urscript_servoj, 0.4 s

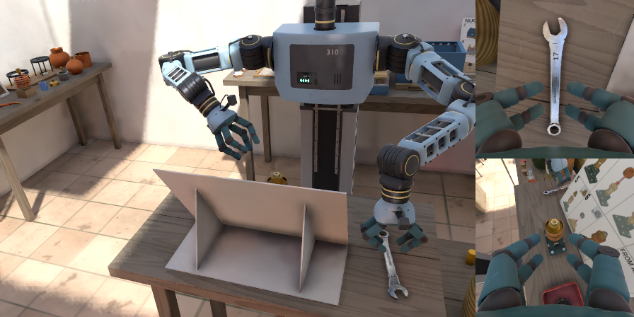R joints 71 74 -70 118 -65 54 -130, 455 -144 996, 19 72 -67, 97 -26 0, 39, tips 19 -28 131, 19 28 131, -19 27 131, -19 -27 131. L joints 73 41 -82 78 -111 76 -39, 593 245 834, 21 3 -98, 21 -98 1, 28, tips 19 22 109, 19 -22 109, -19 -22 109, -19 22 109. Torso joints 660. Base. Camera 1336 197 1503, -80 -34 -50, -34 94 -9
servoj([1.2388, 1.2853, -1.2168, 2.0669, -1.1418, 0.9459, -2.2651]) # right
rq_move(165) # right
set_thumb([0.019, -0.028, 0.131]) # right
set_index([0.019, 0.028, 0.131]) # right
set_middle([-0.019, 0.027, 0.131]) # right
set_ring([-0.019, -0.027, 0.131]) # right
servoj([1.2751, 0.7231, -1.4320, 1.3699, -1.9366, 1.3193, -0.6868]) # left
rq_move(191) # left
set_thumb([0.019, 0.022, 0.109]) # left
set_index([0.019, -0.022, 0.109]) # left
set_middle([-0.019, -0.022, 0.109]) # left
set_ring([-0.019, 0.022, 0.109]) # left
set_torso([0.660])
set_base([0.000, 0.000, 0.0000])

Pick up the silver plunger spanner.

servoj([1.2386, 1.2867, -1.2164, 2.0688, -1.1409, 0.9452, -2.2655]) # right
rq_move(166) # right
set_index([0.019, 0.027, 0.131]) # right
servoj([1.2692, 0.5149, -1.4225, 0.9551, -1.7824, 1.4174, -0.9193]) # left
set_thumb([0.019, 0.022, 0.110]) # left
set_ring([-0.019, 0.022, 0.110]) # left
